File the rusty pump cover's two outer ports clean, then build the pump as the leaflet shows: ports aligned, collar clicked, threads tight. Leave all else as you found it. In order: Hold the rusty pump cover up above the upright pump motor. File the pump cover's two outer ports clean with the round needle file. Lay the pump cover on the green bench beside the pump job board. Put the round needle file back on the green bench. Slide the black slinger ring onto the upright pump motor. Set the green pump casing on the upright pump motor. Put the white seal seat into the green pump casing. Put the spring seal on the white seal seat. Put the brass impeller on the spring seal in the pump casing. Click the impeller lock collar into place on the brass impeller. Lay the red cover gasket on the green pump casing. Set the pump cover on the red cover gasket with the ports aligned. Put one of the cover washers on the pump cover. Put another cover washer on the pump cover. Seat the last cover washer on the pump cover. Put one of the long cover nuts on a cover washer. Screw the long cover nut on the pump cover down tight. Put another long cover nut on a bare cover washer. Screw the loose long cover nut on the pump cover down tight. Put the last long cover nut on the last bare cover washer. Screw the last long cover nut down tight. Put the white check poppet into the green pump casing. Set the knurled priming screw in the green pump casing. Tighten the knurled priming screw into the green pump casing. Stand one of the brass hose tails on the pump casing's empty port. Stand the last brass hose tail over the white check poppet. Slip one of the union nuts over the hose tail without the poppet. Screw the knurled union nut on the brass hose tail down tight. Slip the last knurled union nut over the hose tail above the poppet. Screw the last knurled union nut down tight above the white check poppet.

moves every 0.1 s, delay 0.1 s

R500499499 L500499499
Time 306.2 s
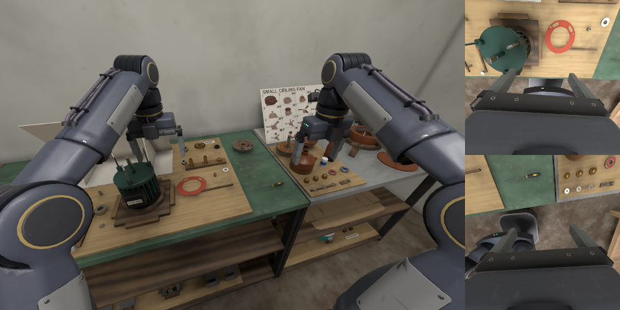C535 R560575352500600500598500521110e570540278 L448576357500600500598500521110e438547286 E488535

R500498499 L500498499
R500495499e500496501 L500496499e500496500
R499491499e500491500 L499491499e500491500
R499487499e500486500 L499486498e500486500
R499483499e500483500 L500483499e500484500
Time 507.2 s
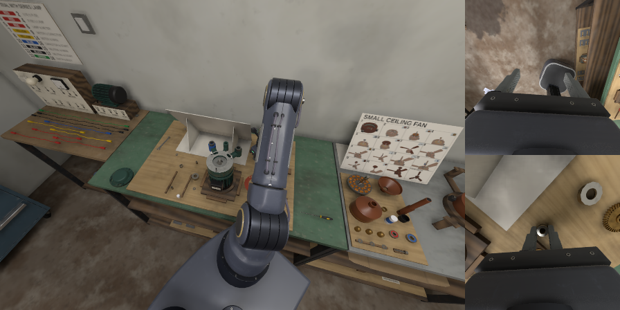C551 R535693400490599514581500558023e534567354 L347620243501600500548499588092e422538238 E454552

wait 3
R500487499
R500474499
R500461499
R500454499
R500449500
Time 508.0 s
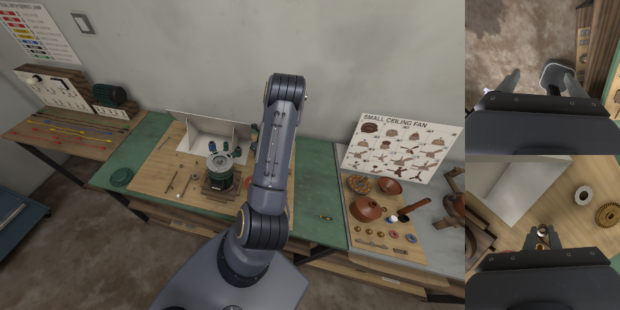C551 R535678400490598515581499558023e533557346 L347620243501600500548499588092e422538238 E454552

R500448499
R500446499
R499446498
R497447496499499500500
R493447494500497500500
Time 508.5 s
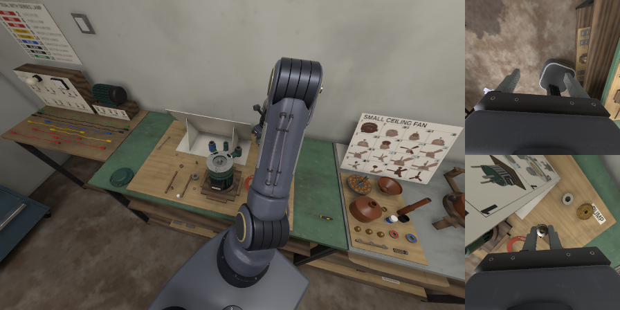C551 R534650400490599514581500559023e532544330 L347620243501600500548499588092e422538238 E454552

R489450490500493500500
R484452487499490500500
R478455483499488500500
R472462478499486499500
R466480472499482499500
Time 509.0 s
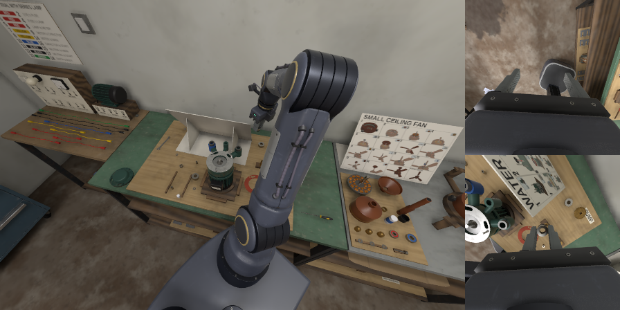C551 R526628393489599512571500571023e536536314 L347620243501600500548499588092e422539238 E454552

R462497469499477500500
R459508467499475500500
R459513467500476500500
R460514468500478501500
R460514468500478502500
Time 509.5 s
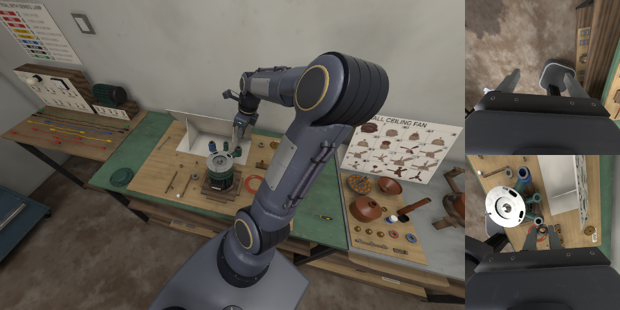C551 R505629377486599506536499593023e539535308 L347620243501600500548499588092e422539238 E454552

R461514469500478501500
R466512472500480501500
R473510477500484501500
R480507483500489501500
R490503490500494501500
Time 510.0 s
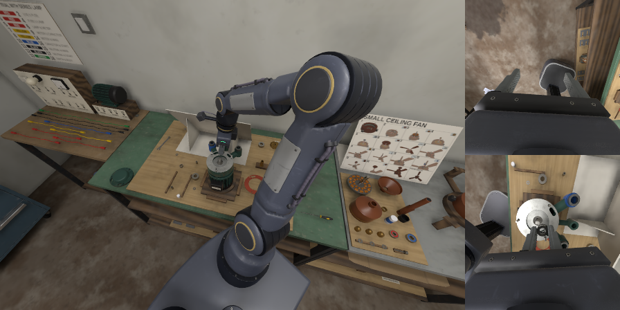C551 R487636363484599501502500600023e537535311 L347620243501600500548499588092e422539238 E454552

hold
R500499499
hold
R501501500
R504508500
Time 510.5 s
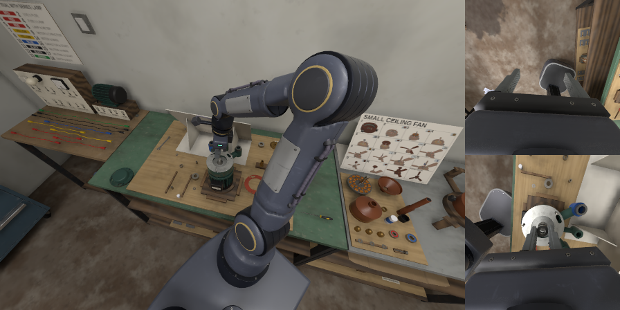C551 R485636362483599500498500600023e537535311 L347620243501600500548499588092e422539238 E454552

R506514499
R506514499
R504511500
R503508500
R502506499
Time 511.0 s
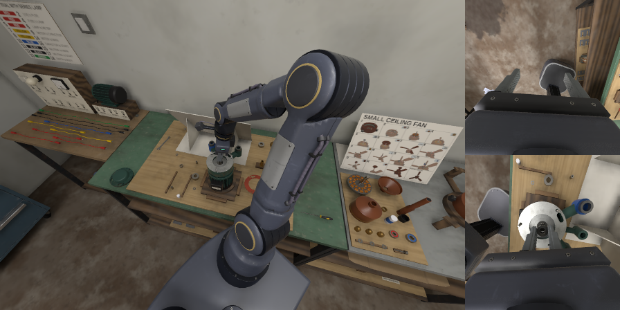C551 R487643362483599500499500600023e535536314 L347620243501600500548499588092e422539238 E454552

R501503499
hold
hold
R500507499
R500515499
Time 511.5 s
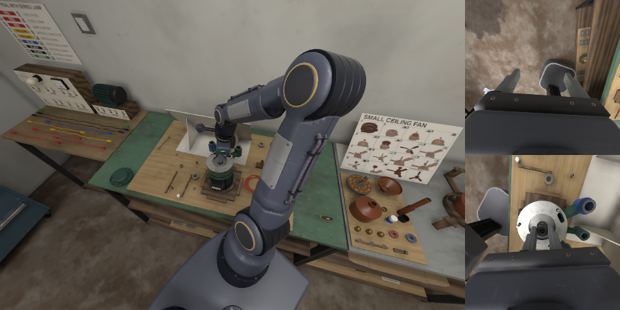C551 R487645362483599500499500600023e534536315 L347620243501600500548499588092e422539238 E454552

R501515499
R501509499
R501504499
hold
hold
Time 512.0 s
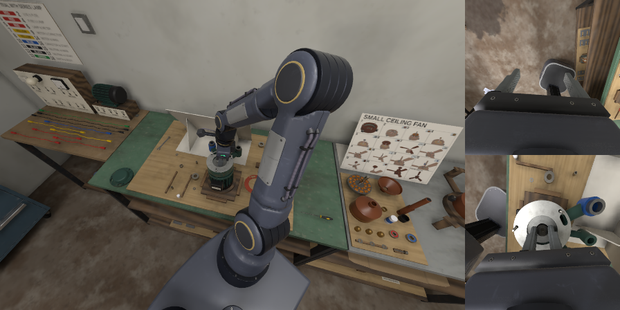C551 R487650362483599500499500600023e532537318 L347620243501600500548499588092e422538238 E454552

R500499499500500500510
R500499499500500500509
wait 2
R501497500
R501487500
R502476500500500500540
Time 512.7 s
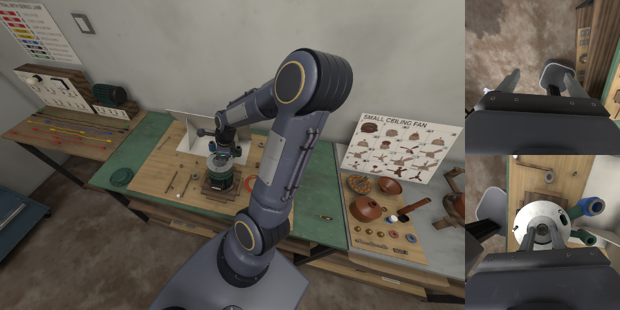C551 R487649362483599500499500600032e533537316 L347620243501600500548499588092e422539238 E454552

R509468505500500500540
R518465513500499499540
R529470522500499498540
R536475529500499498531
R540479531500499497500
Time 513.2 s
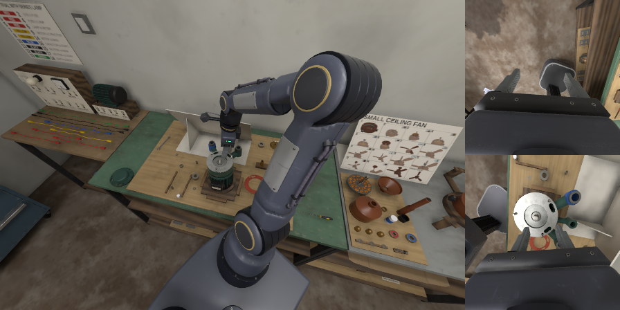C551 R497633370485599500498500600067e538535310 L347620243501600500548499588092e422539238 E454552

R540480530500499497500
R541482531500499497500
R542487533501499497500
R540500532501499497500
R541512531500499497500
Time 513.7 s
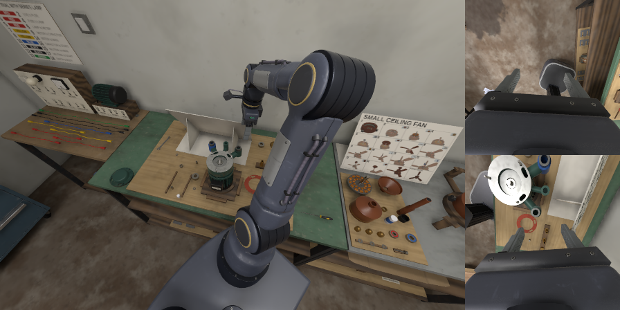C551 R518624387489599500495500600077e535537316 L347620243501600500548499588092e422539238 E454552

R537526528500499498500
R533534525501499498500
R530539523501499498500
R529539522501499498500
R529540522501499498500
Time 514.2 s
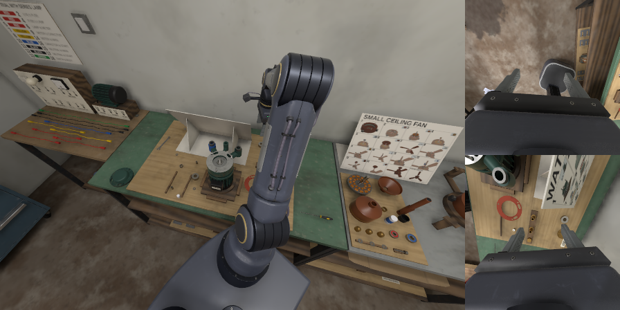C551 R536641401493600499493500600077e532546334 L347620243501600500548499588092e422538238 E454552

R529540522501499498500
R529540522501499498500
R528539522501499498500
R528540522501499498500
R528540522501500498500
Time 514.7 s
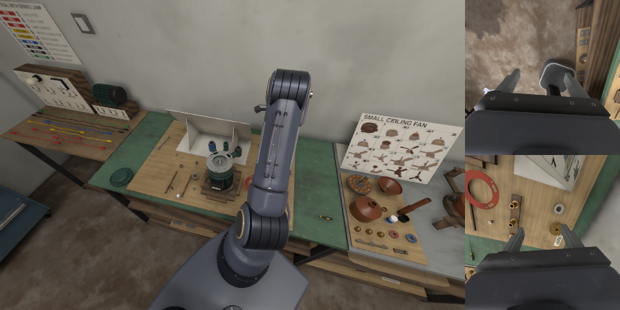C551 R553665414497600499491500600077e536564352 L347620243501600500548499588092e422538238 E454552

R527537521501500498500
R525534519501499498500
R519527515
R514520511
R508509505500500499500
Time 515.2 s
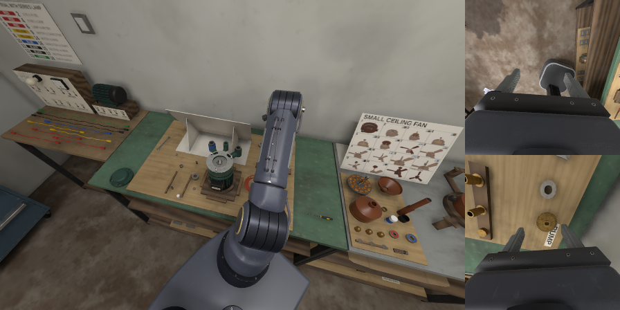C551 R564681423499600500490500599077e541582361 L347620243501600500548499588092e422538238 E454552

hold
R499499499
R499499499
hold
hold
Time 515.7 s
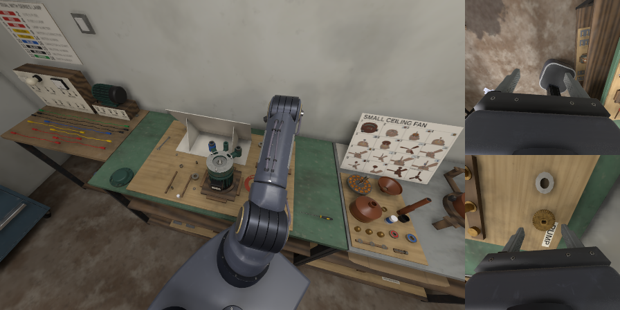C551 R565682424500600499490501600077e541584361 L347620243501600500548499588092e422538238 E454552

R500510500
R500520501
R499523501
R499518500
R500515499
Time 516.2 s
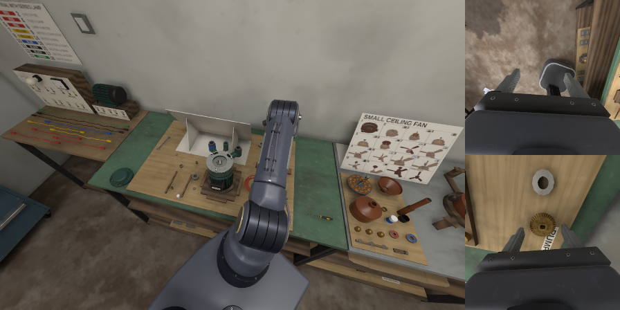C551 R565691425500600499490501599077e541590364 L347620243501600500548499588092e422538238 E454552

R500512499
R500506499
hold
hold
R500498499501500500460
R500499499501500500460
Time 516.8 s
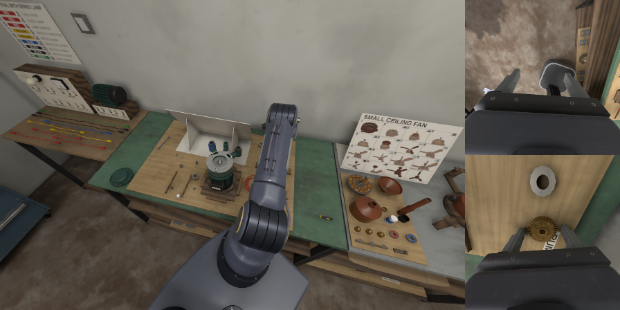C551 R565695425500600500490500600077e542592364 L347620243501600500548499588092e422538238 E454552

R500499499500500500460
hold
R500498499500500500460
R500498498500500500490
R500498498500500500490
